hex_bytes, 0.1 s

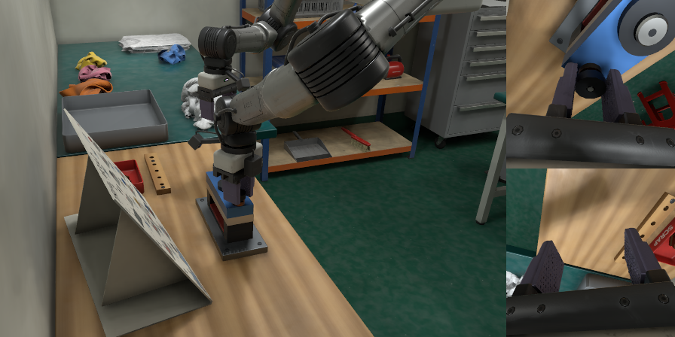R -82 444 1184, 0 100 0, -62 0 -78, 70. L -22 505 867, 0 100 0, 62 0 78, 31. Base. Camera 633, 1 46 89, 100 -2 0

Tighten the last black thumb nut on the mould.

8008008008008008004178008008007FF8008B5835800800800
